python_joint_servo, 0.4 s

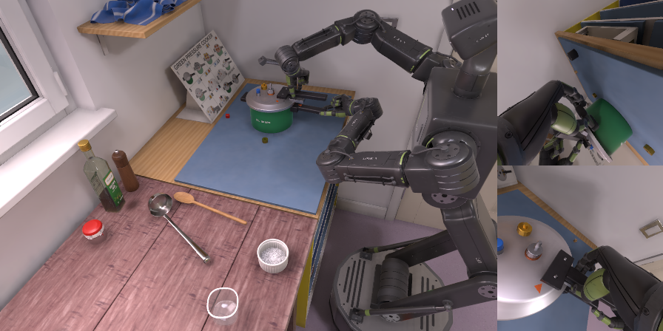R joints 112 24 -119 75 90 -108 133, 544 -266 180, -6 -2 -100, -5 -100 3, 24, tips 14 27 124, 23 66 125, 5 66 125, -10 43 56, -22 42 51. L joints 62 -14 -90 95 0 -74 -19, 419 -254 114, 95 2 -30, 7 96 27, 23, tips 15 -27 124, 24 -64 125, 7 -67 126, -10 -43 56, -22 -42 51. Torso joints 446. Base. Camera 230 899 877, 32 -67 -67, -93 -37 -7
right.servo_j([1.960, 0.425, -2.078, 1.301, 1.571, -1.881, 2.321])
right.gripper.move(0.024)
right.move_thumb(0.014, 0.027, 0.124)
right.move_index(0.023, 0.066, 0.125)
right.move_middle(0.005, 0.066, 0.125)
right.move_ring(-0.010, 0.043, 0.056)
right.move_little(-0.022, 0.042, 0.051)
left.servo_j([1.086, -0.236, -1.578, 1.661, 0.008, -1.294, -0.325])
left.gripper.move(0.023)
left.move_thumb(0.015, -0.027, 0.124)
left.move_index(0.024, -0.064, 0.125)
left.move_middle(0.007, -0.067, 0.126)
left.move_ring(-0.010, -0.043, 0.056)
left.move_little(-0.022, -0.042, 0.051)
torso.move(0.446)
base.move(0.000, 0.000, 0.000)

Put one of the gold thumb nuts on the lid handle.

right.servo_j([1.946, 0.432, -2.079, 1.322, 1.557, -1.862, 2.351])
right.gripper.move(0.009)
right.move_thumb(0.016, 0.058, 0.112)
right.move_index(0.021, 0.050, 0.120)
right.move_middle(0.005, 0.048, 0.117)
right.move_ring(-0.010, 0.044, 0.055)
right.move_little(-0.021, 0.041, 0.052)
left.servo_j([1.085, -0.236, -1.577, 1.663, 0.008, -1.297, -0.324])
left.gripper.move(0.008)
left.move_thumb(0.015, -0.040, 0.121)
left.move_index(0.023, -0.060, 0.124)
left.move_middle(0.006, -0.057, 0.122)
left.move_ring(-0.010, -0.043, 0.055)
left.move_little(-0.022, -0.042, 0.050)
